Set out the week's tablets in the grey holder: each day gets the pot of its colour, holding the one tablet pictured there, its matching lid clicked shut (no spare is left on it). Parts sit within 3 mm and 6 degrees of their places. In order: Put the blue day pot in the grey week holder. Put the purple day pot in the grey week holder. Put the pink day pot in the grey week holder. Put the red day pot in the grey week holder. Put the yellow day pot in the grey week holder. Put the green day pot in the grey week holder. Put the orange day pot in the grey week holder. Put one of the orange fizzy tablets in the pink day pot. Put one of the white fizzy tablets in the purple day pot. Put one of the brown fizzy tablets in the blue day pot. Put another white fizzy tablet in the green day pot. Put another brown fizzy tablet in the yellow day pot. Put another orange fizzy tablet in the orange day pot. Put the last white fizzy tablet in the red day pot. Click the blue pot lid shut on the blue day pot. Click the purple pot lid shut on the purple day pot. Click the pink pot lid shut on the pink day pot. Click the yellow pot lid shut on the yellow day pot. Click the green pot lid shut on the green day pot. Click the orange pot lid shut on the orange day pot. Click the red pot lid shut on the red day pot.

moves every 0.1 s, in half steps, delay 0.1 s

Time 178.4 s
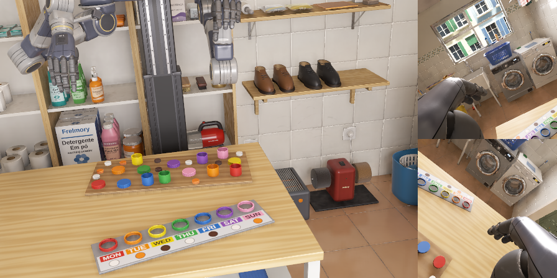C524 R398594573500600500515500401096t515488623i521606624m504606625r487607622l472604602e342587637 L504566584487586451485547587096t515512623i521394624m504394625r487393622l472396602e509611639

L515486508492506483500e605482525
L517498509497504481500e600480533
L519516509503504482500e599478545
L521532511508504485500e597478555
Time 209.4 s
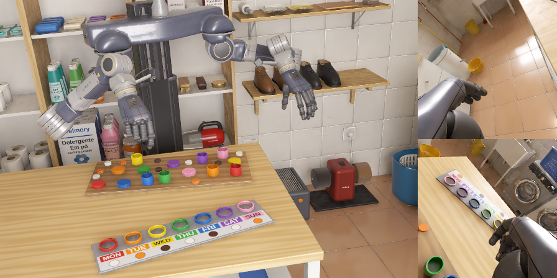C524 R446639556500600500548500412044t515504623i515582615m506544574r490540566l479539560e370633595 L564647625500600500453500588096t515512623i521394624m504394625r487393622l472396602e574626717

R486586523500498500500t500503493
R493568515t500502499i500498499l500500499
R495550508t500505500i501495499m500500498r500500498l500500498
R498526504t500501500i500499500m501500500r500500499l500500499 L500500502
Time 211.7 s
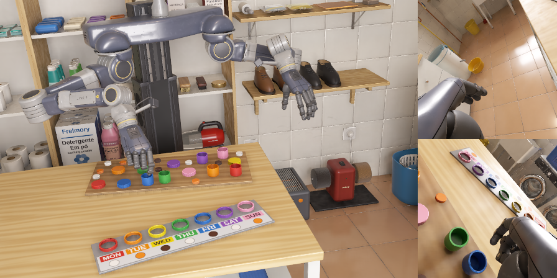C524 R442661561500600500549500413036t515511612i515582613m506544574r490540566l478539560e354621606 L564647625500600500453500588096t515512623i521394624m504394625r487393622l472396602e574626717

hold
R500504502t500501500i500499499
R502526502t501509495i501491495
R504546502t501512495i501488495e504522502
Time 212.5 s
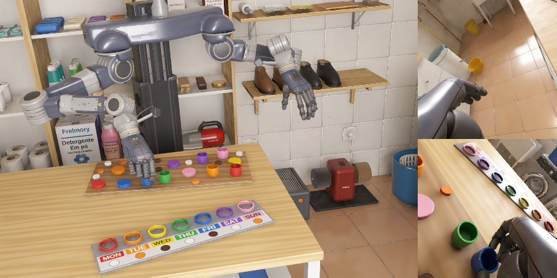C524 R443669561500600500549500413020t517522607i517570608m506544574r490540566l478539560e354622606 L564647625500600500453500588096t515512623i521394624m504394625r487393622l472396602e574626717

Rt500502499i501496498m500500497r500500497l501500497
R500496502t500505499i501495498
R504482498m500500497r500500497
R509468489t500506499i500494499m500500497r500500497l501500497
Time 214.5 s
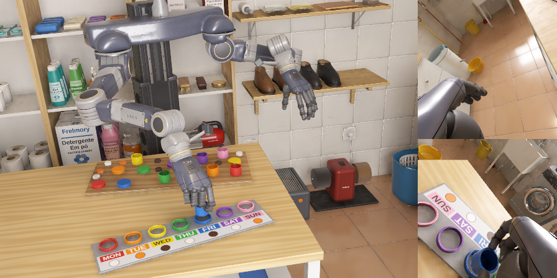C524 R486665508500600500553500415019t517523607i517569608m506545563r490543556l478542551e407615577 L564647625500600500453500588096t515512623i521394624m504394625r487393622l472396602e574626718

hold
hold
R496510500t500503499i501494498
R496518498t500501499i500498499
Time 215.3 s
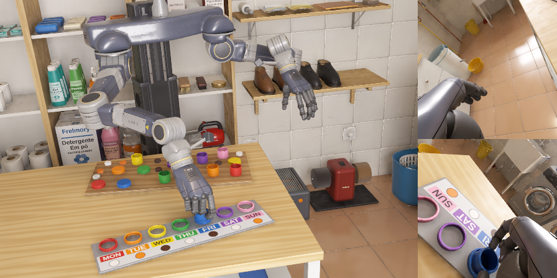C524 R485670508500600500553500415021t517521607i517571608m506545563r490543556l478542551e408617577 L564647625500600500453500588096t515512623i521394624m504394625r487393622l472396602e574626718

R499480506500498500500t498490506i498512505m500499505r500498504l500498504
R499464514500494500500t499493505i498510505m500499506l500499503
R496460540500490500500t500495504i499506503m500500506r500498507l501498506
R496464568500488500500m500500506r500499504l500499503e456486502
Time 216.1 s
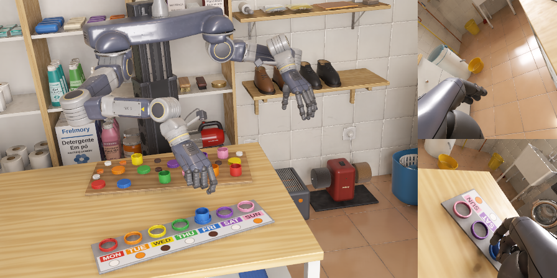C524 R485661530500600499564499423036t515511612i515582613m506544573r490541564l478540558e396615579 L564647625500600500453500588096t515512623i521394624m504394625r487393622l472396602e574626718

R498500614502482500500l500500501e465506511
R496502614502482500500r500499501e473506510
R498500614502482500500e479506508
R498500612502482500500e483506507
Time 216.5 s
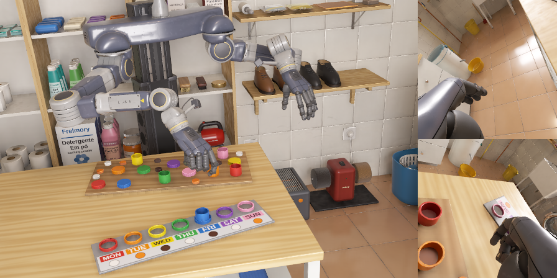C524 R485661554500600500574500433036t515511612i515582613m506544574r490540566l478540559e387616581 L564647625500600500453500588096t515512623i521394624m504394625r487393622l472396602e574626718

R498500612500482500500l501499501e488504505
R496500612500482500500e494504503
R497500602502484500500e502504500
R496502588502486500500e506504499
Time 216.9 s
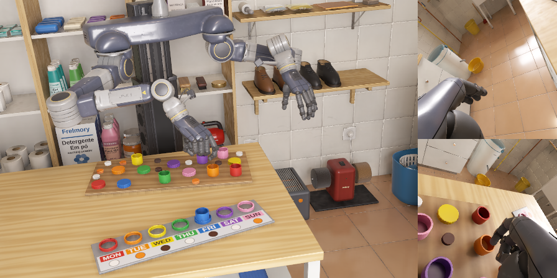C524 R484661578500600499583499444036t515511612i515582613m506544574r490540566l479539560e384617583 L564647625500600500453500588096t515512623i521394624m504394625r487393622l472396602e574626718

R498508566502488500500
R498512544500490500500
R500508522
R499502508
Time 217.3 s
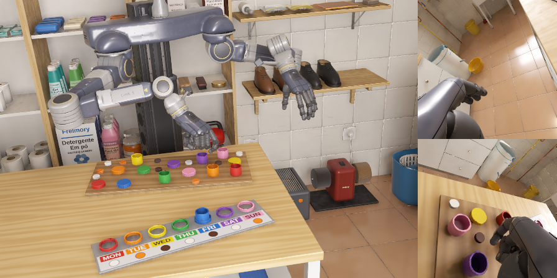C524 R484663591500600499587499450036t515511612i515582613m506544574r490540566l479539560e385619582 L564647625500600500453500588096t515512623i521394624m504394625r487393622l472396602e574626717

hold
hold
R498520502t501504495i501496495
R496538502t502512494i502488495
R496532500
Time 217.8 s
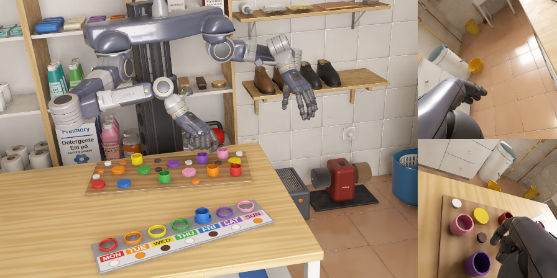C524 R484665591500600500587500450035t515512611i515581612m506544574r490540566l479539560e385620583 L564647625500600500453500588096t515512623i521394624m504394625r487393622l472396602e574626717

R498514500500500500500t501510498i501491499
R498504502t500502499i501495499
Rt499496499i500499499
Rt499498499i500497498m500500499r500501499l500501499
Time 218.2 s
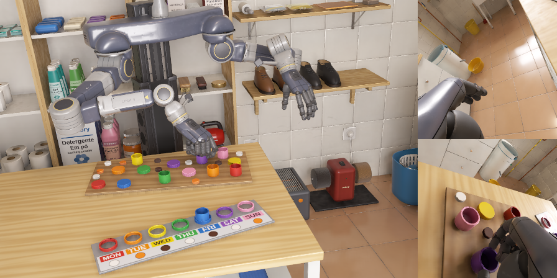C524 R484669591500600500587500450019t517523607i517570608m506544574r490540566l479539560e384623584 L564647625500600500453500588096t515512623i521394624m504394625r487393622l472396602e574626717

R498496500t500503499i500495498m500500497r500500497l500500497
R500480498500502500500l501500497
R501464490500506500500t501505499i501494499m500500497r500500497l501500497e507472491
R505458468500508500500t500505499i501493498m500500497r500500497l501501497e509470491
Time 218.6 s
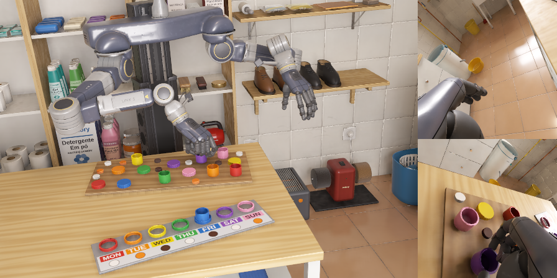C524 R484668591500600500587500450019t517522606i517568607m506544572r490540564l479539557e385622583 L564647625500600500453500588096t515512623i521394624m504394625r487393622l472396602e574626717

R511460443500512500500i501492498m500500497r500500497e511474491
R515472419500516500500m500500497r500500497l500500498e517480491
R519486401500518500500m500500497r500500497l500500498e519490492
R521494395500518500500e521498492
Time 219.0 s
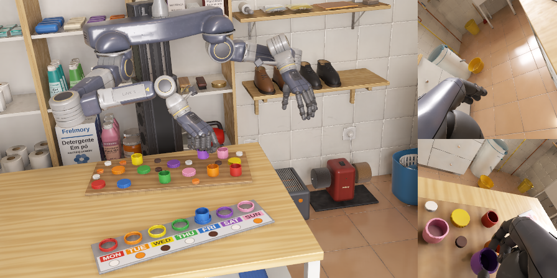C524 R486660579500600500582500442018t517523607i517568608m506544568r491540560l479540554e387616581 L564647625500600500453500588096t515512623i521394624m504394625r487393622l472396602e574626717

R520498393500518500500m500500497r499501498l500501498e529496491
R520498393498518498500e531496491
R520498393498518498500e539494489
R519498395498518500500m500501498r500501499l500501499e545496490
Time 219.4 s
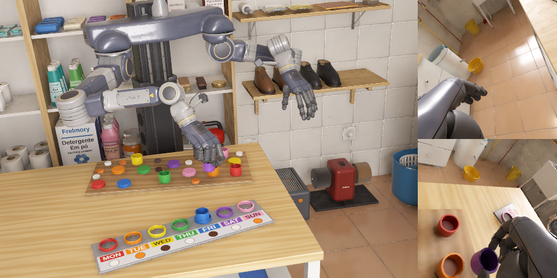C524 R491659556500600501573501432018t517523607i517568608m506544565r490541557l479540552e393615579 L564647625500600500453500588096t515512623i521394624m504394625r487393622l472396602e574626718

R521498395498518500500e551492490
R521500395498518500500
R519502397498518500500r500502499
R518508407498516500500
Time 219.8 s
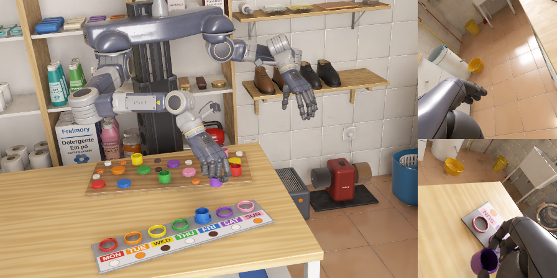C524 R496659532500600501563501423019t517523607i517568608m506545563r490541557l478541551e404613577 L564647625500600500453500588096t515512623i521394624m504394625r487393622l472396602e574626718

R515514421498514500500
R509524447498512500500
R504528472496508498500
R501518490
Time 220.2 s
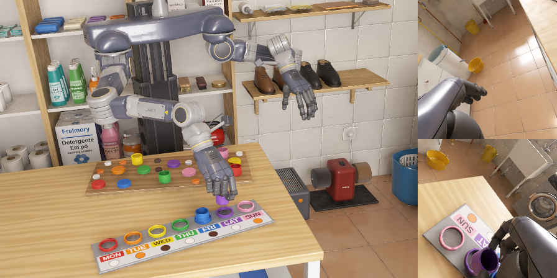C524 R499663515499600501555501416019t517523607i517568608m506545563r490543556l478541551e417614577 L565647625500600500453500588096t515512623i521394624m504394625r487393622l472396602e574626718

R498506498498502500500
hold
hold
R498508502i501494498e502498500
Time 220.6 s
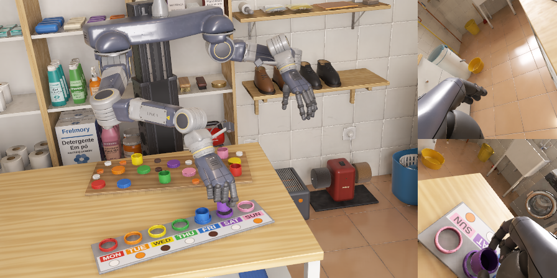C524 R500665513500600500553500415019t517523607i517568608m506545563r490543556l478541551e418616577 L564647625500600500453500588096t515512623i521394624m504394625r487393622l472396602e574626718

R498518502t500501499i501498499
R498520502t500499500i500501500
R498516502t500497500i500502500
R498508502t499496500i499503500
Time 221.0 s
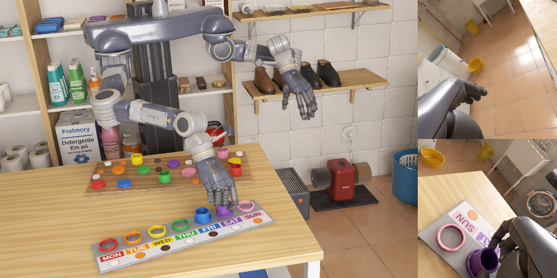C524 R500669513500600500553500415020t517523607i517570608m506545563r490543556l478541551e418616578 L564647625500600500453500588096t515512623i521394624m504394625r487393622l472396602e574626718

R500498502t498495500i499504500
R499482506500496500500t498491506i498512505m500499505r500498504l500500503
R499468512500494500500t499493505i499510505m500499506r500499504l500499503
R497462530500490500500m500500506r500498507l501498506
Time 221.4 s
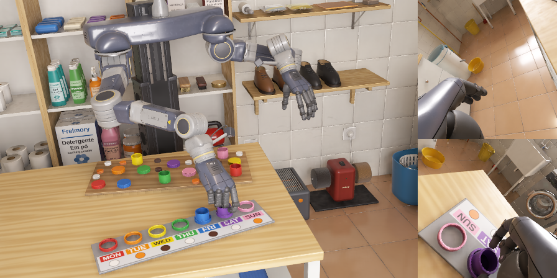C524 R500668514500600500554500416029t515516608i516576610m506545564r490542557l478541552e418616578 L564647625500600500453500588096t515512623i521394624m504394625r487393622l472396602e574626718

R497464554500486500500m500500506l500499503
R497476578500482500500m500500505r500500503l500500503e456492498
R500488594500480500500m500499504r500500502l500500502
R499496602502480500500m500500502r500500502
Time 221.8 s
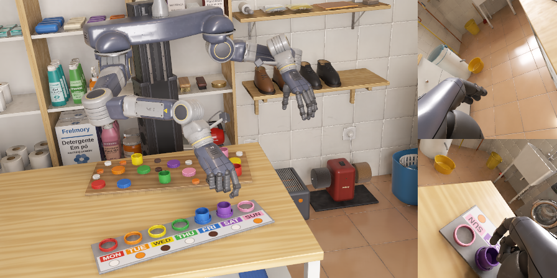C524 R500662524500600499562499422036t515512612i515582613m506544572r490541563l478540557e411614577 L564647625500600500453500588096t515512623i521394624m504394625r487393622l472396602e574626718

R499500602502480500500m500500501
R499500602502480500500r500500501l500500501e472504503
R501500602502478500500e480500502
R501498602502478500500e482502502
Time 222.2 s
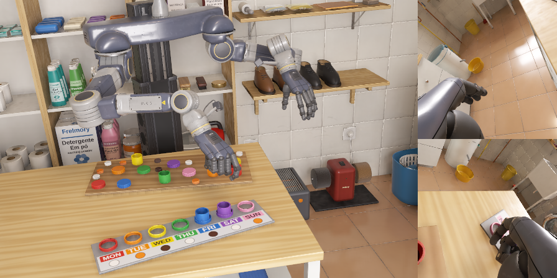C524 R500661546500600499573500432036t515512612i515582613m506544574r490541565l478540559e403616578 L564647625500600500453500588096t515512623i521394624m504394625r487393622l472396602e574626718

R499500602502480500500l501499501e488508503
R499500602500480500500e494504501
R501500602500478500500e500500500
R501498602502478500500
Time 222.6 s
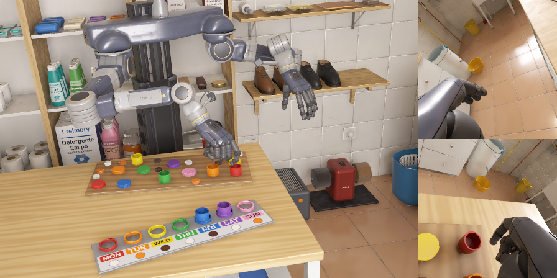C524 R501661569500600499583499444036t515512612i515582613m506544574r490541566l479539560e400616578 L564647625500600500453500588096t515512623i521394624m504394625r487393622l472396602e574626718

R499498600502480500500
R498500590500482500500
R499502574500484500500
R499508556502486500500e510502499
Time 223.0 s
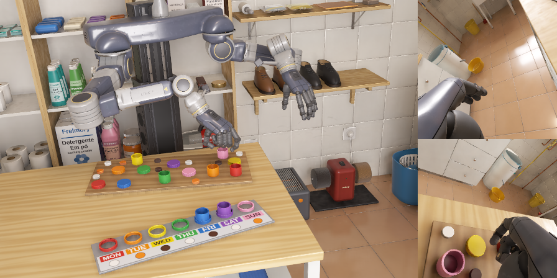C524 R501661590500600499590499457036t515512612i515582613m506544574r490541566l479539560e401618578 L564647625500600500453500588096t515512623i521394624m504394625r487393622l472396602e574626718

R499512536502490500500
R498508518500494500500
hold
hold
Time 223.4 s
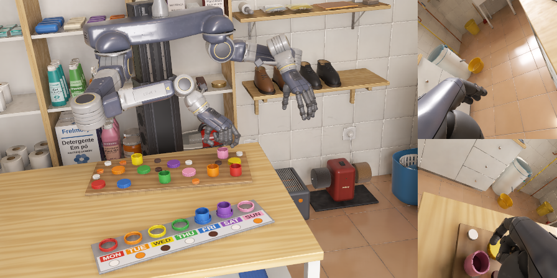C524 R501663598500600500594500465036t515512612i515582613m506544574r490541566l479539560e403618578 L564647625500600500453500588096t515512623i521394624m504394625r487393622l472396602e574626718

hold
R500520500t501508494i501492494
R500538502t502512494i502488494
R498530502i501489496
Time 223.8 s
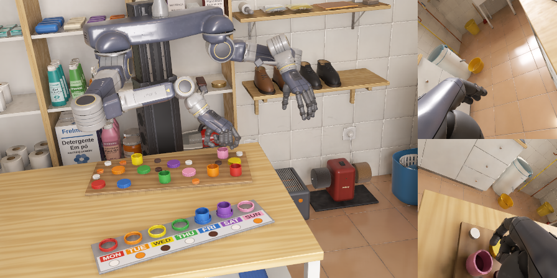C524 R501666598500600500594500465029t516516609i516577610m506544574r490541566l479539560e403619578 L564647625500600500453500588096t515512623i521394624m504394625r487393622l472396602e574626718

R498514500t501504499
Ri500495500
Rt499498500i500498499
Rt500501499i501497498m500500498r500500498l500500498
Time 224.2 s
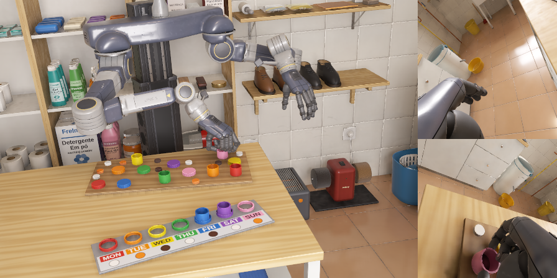C524 R501669598500600500594500465020t517522606i517569608m506544574r490541566l479539560e402622579 L564647625500600500453500588096t515512623i521394624m504394625r487393622l472396602e574626718

R498496502t500504499i501496498m500500497r500500497
R498480498500504500500m500500497l501500497
R499464492500506500500t500506499i500494499m500500497r500500497
R503458468500510500500i501493498m500500497r500500497l501501497e505472494
